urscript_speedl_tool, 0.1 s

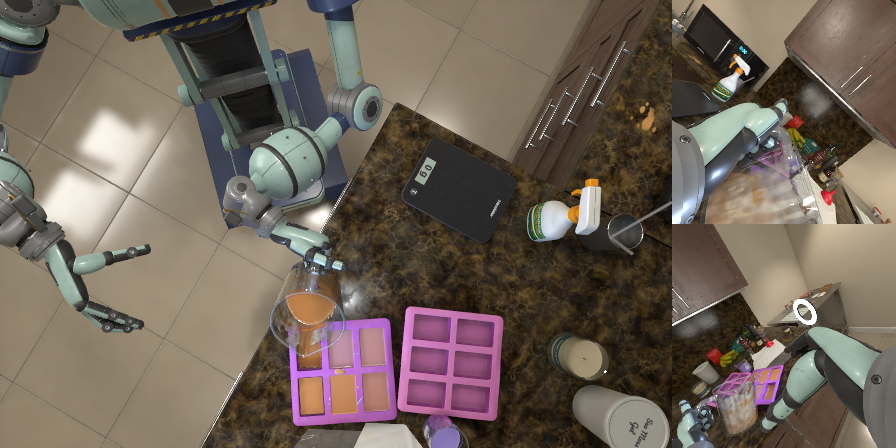R -308 723 -25, 87 49 -5, -4 -3 -100, 96, tips 15 -12 123, 21 106 124, 4 106 125, -13 107 122. L -24 803 -35, 22 16 -96, -97 9 -21, 0, tips 54 -100 78, 22 -40 59, 5 -43 52, -12 -42 49. Camera 1921, 1 99 10, 100 -1 0

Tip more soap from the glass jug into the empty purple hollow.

speedl(in_tool([0.000, 0.000, 0.000, 0.00, 0.00, 0.00]), a=5) # right
rq_move(0) # right
set_thumb([0.000, 0.000, 0.000]) # right
set_index([0.000, 0.000, 0.000]) # right
set_middle([0.000, 0.000, 0.000]) # right
set_ring([0.000, 0.000, 0.000]) # right
speedl(in_tool([-0.014, 0.013, 0.042, 0.06, -0.42, 0.16]), a=5) # left
rq_move(255) # left
set_thumb([0.000, 0.000, 0.000]) # left
set_index([0.000, 0.000, 0.000]) # left
set_middle([0.000, 0.000, 0.000]) # left
set_ring([0.000, 0.000, 0.000]) # left
